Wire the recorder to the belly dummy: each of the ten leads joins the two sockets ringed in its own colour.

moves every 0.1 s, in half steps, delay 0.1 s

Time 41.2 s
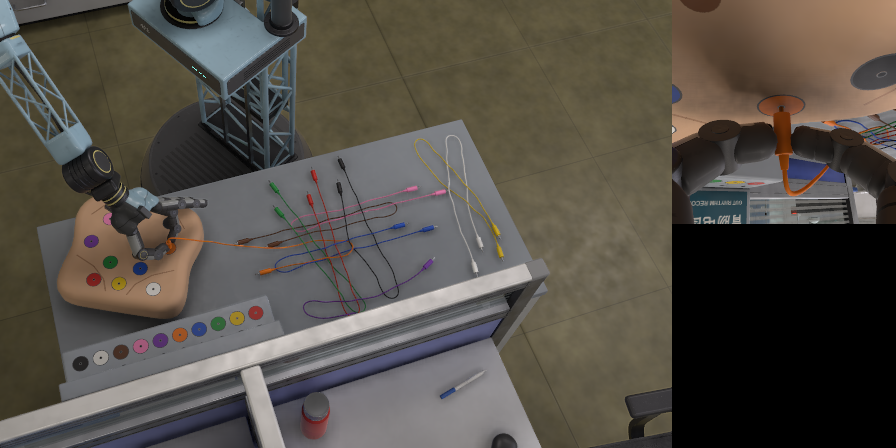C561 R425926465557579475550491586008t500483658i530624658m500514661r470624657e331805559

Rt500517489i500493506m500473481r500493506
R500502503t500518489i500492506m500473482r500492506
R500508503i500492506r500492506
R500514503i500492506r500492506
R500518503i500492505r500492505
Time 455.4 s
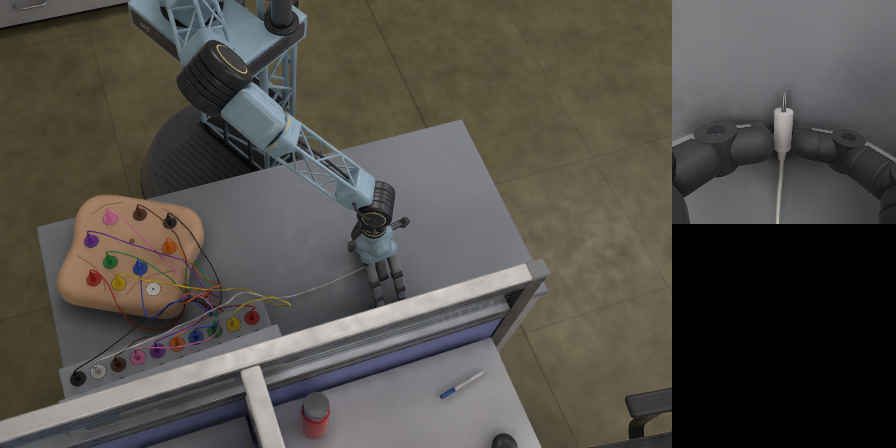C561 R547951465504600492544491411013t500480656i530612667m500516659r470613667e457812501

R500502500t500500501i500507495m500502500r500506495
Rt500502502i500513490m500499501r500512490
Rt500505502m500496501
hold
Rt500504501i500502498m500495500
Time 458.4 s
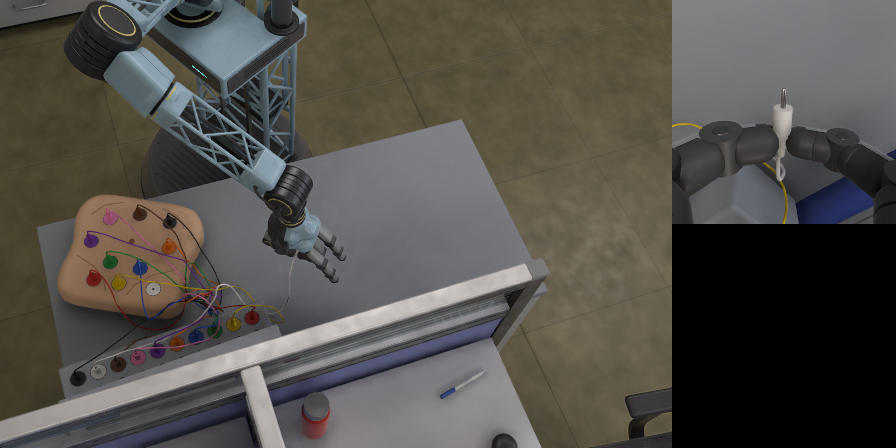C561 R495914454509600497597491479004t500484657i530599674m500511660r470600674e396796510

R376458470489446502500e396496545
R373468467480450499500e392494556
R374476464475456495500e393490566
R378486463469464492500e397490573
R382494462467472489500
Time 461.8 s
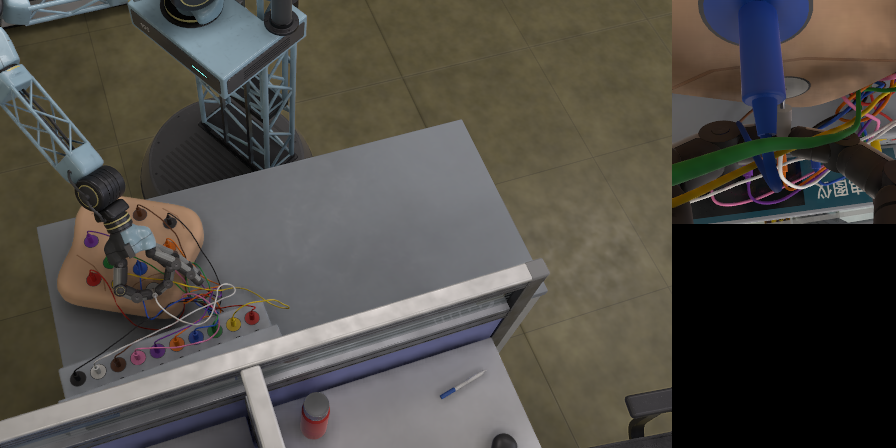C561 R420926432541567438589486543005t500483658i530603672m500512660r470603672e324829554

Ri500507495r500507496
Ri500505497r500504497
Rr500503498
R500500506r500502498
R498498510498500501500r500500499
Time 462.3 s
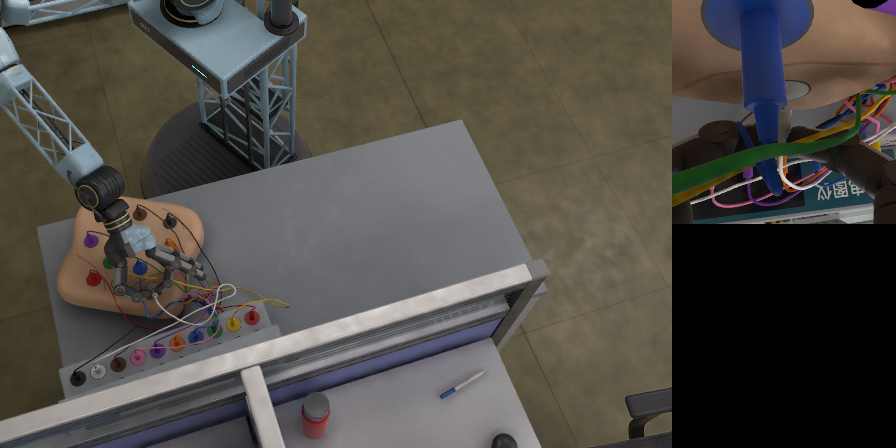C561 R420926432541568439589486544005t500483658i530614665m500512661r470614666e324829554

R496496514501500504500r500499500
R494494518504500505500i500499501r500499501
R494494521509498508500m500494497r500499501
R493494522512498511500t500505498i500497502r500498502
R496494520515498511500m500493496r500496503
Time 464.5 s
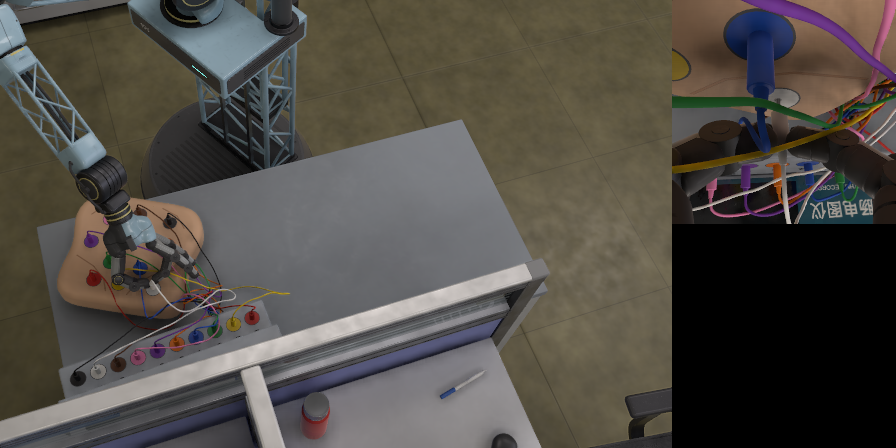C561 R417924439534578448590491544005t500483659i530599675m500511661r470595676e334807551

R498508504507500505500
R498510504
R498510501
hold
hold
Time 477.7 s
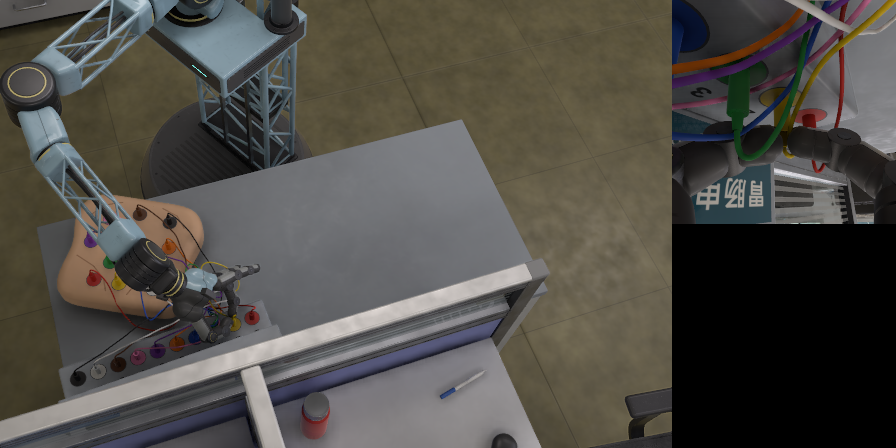C561 R465919415562578490526492596003t500487655i530619662m500513660r470620661e355852515

Ri500492506r500492506
Ri500492505r500492506
R501530502i500494504r500492505
R501524502i500495503r500492505
R501516502t500516492i500495503r500493504
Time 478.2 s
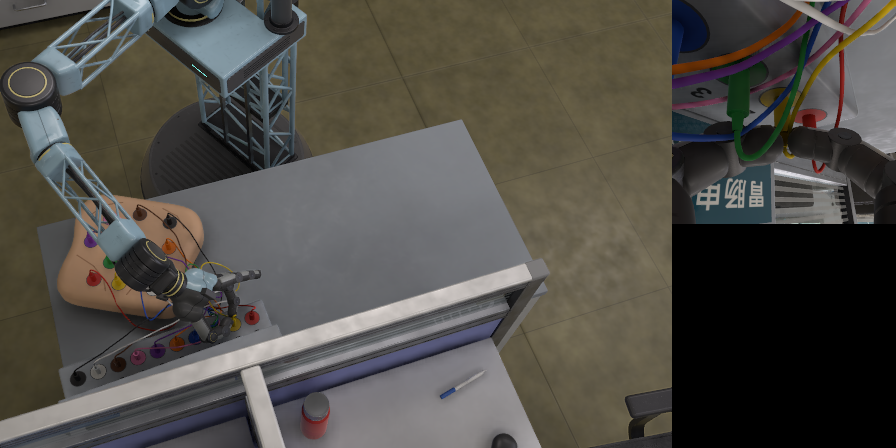C561 R465919415562578490526492596002t500487655i530607670m500513660r470610669e355852515

R501508502t500511495i500502499m500478486r500502499
R504502502t500500499i500512492m500493494r500513491
R504500502t500493502i500518487m500505499r500516489
Rt500491502m500507499r500515489
Rt500491503i500509492m500508501r500509492
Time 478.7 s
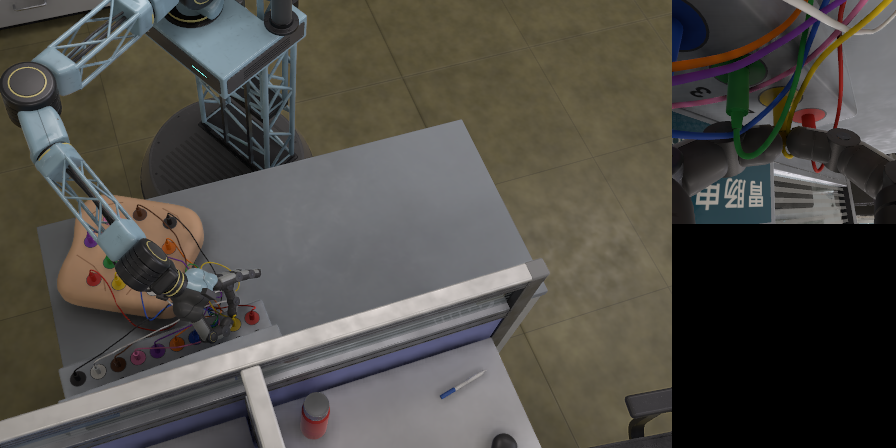C561 R465919416561579491526491596005t500485656i530618663m500513659r470618663e355851515

Rm500504501
Rt500498501i500504496r500502498
Ri500505496r500503497
R497498500t500501500r500503497
R491488502i500503497m500499500r500505496
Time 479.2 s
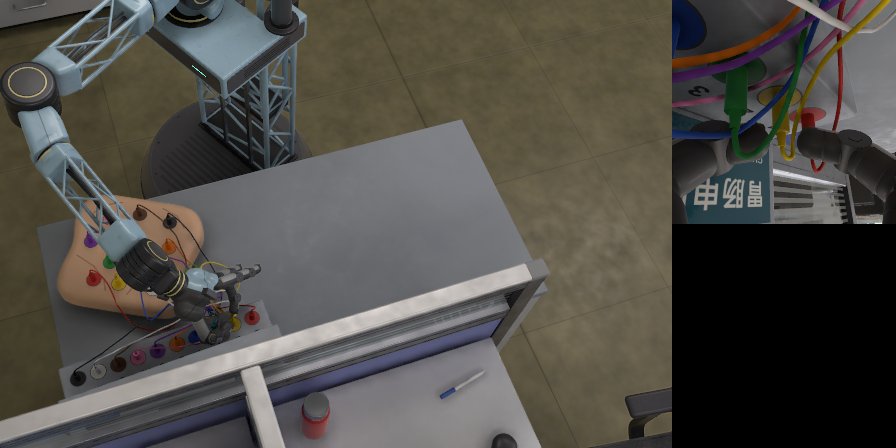C561 R466919416561578491526491596018t500478658i530623658m500519660r470620661e355851515

R487472506r500503497
R485448507500504503500
R482428507498508507500r500505496e487438516
R471406509498512513500r500503497e487414522
R456400514497516515500e485398532
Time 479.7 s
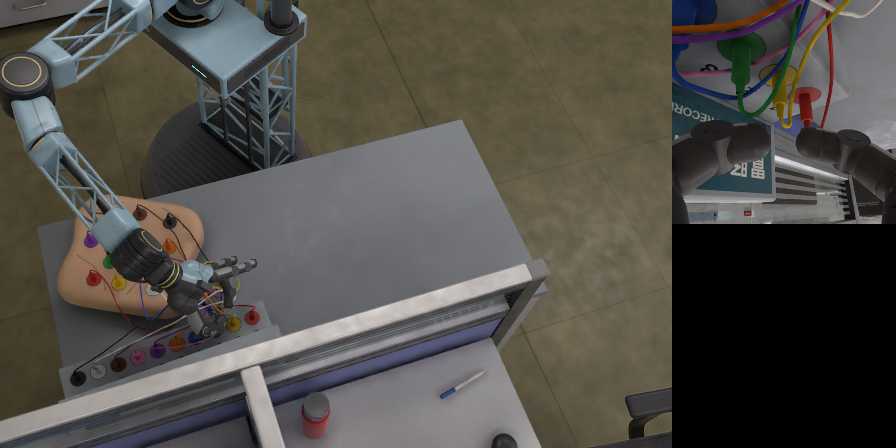C561 R462907417558580488530493595016t500479658i530625657m500518660r470620661e352839518

R445406516496516517500r500505496e481394543
R445426516497514515500r500503497e484416540
R457448511499510511500
R471466506501506507500r500505496
R486484502r500503497
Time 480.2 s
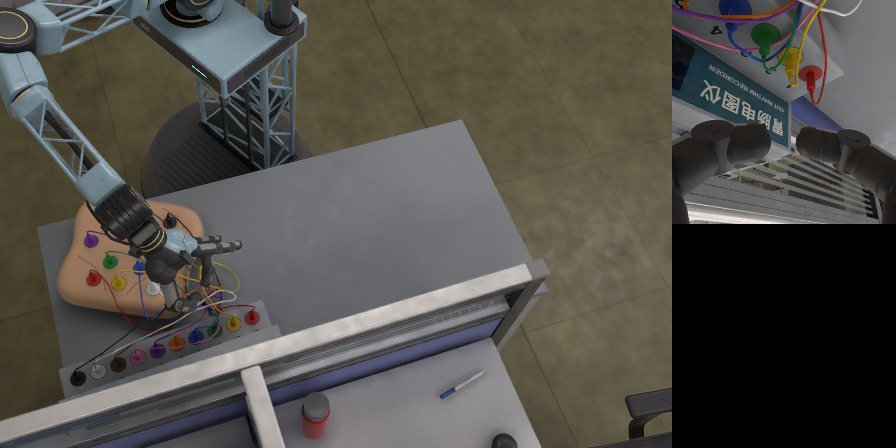C561 R449888420546586479541500591016t500479658i530625657m500518660r470619662e349819527

R496494501
Rr500505496
Rr500505496
hold
Rr500504496
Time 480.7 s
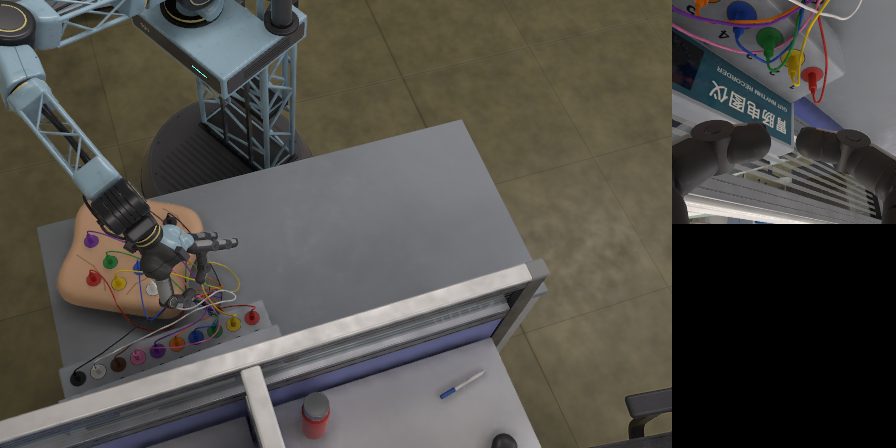C561 R448887420545587479542500591016t500479658i530625657m500518660r470621660e349819527

Rt500497500m500504500r500502498
Rt500493500m500507500
Rt500490500m500510500
Rt500489500m500511500
Rt500488502m500512502
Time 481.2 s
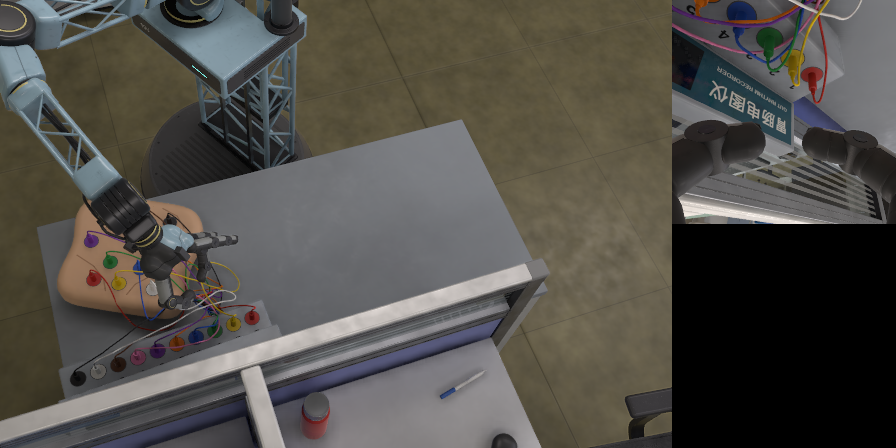C561 R448887420545587479542500591031t500472658i530625657m500526660r470625657e349819527

Rt500488507m500512507
Rt500489511m500511511
Rt500489515m500507513
Rm500507511
hold
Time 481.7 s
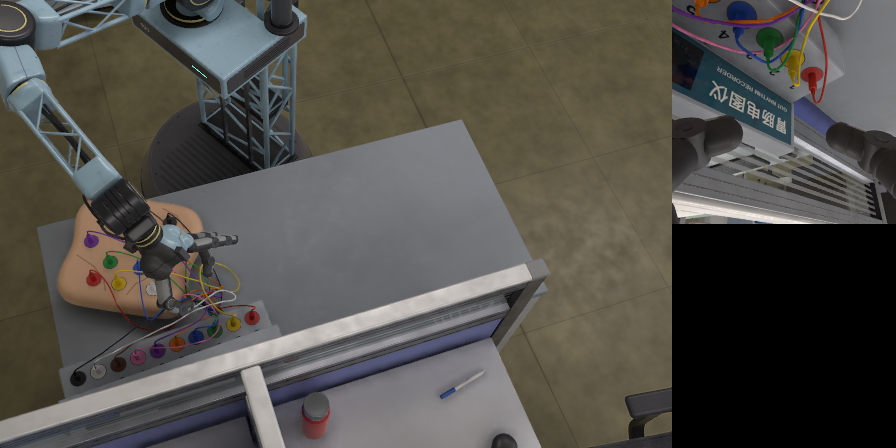C561 R448887420545587479542500591065t500455671i530625657m500543673r470625657e349819527

hold
hold
hold
Rt500499500
Rt500499500
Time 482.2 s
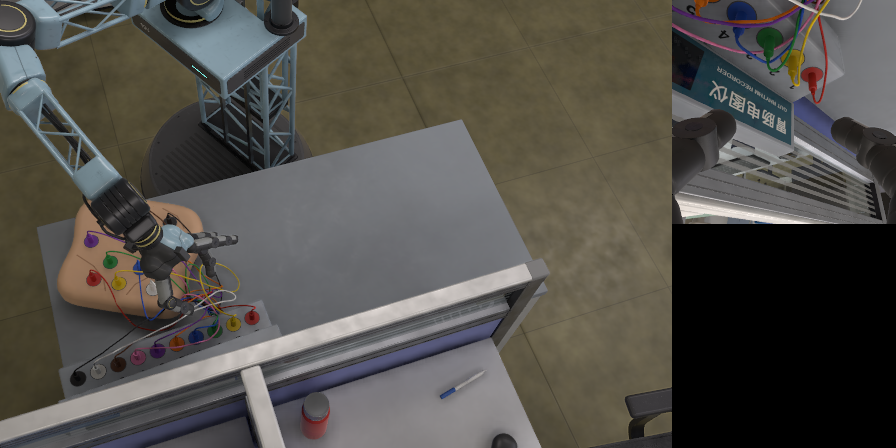C561 R448887420545587479542500591071t500452676i530625657m500546678r470625657e349819527

hold
hold
hold
hold
hold
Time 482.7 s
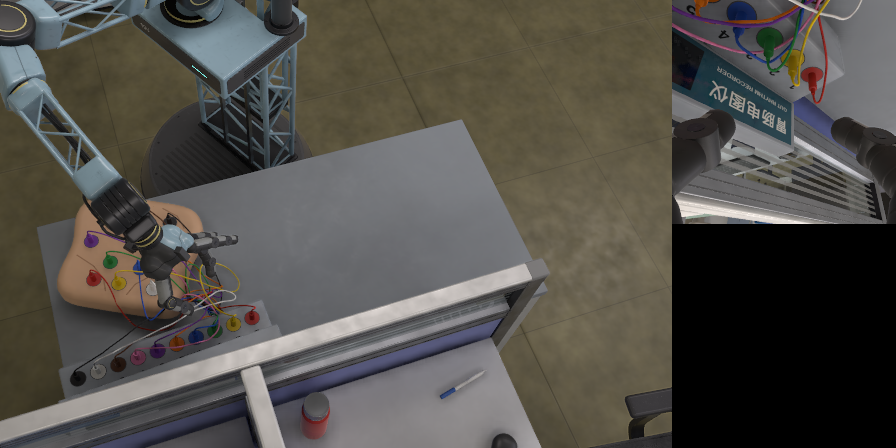C561 R448887420545587479542500591072t500451676i530625657m500546678r470625657e349819527

hold
hold
hold
hold
hold
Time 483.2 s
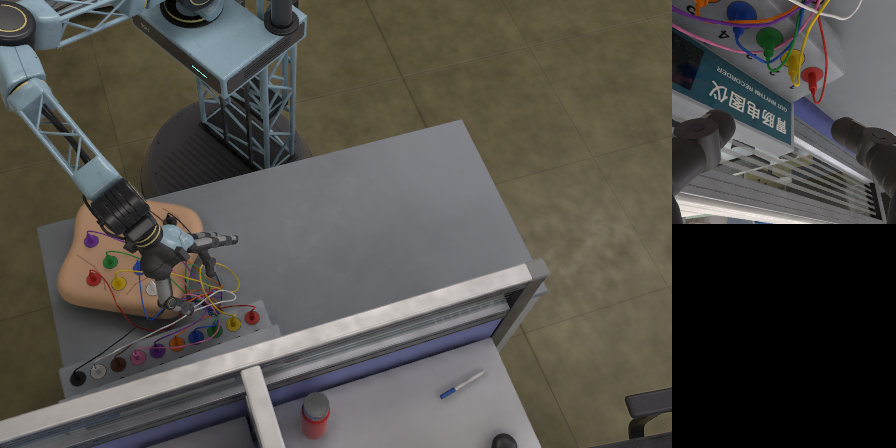C561 R448887420545587479542500591072t500451676i530625657m500546678r470625657e349819527

done
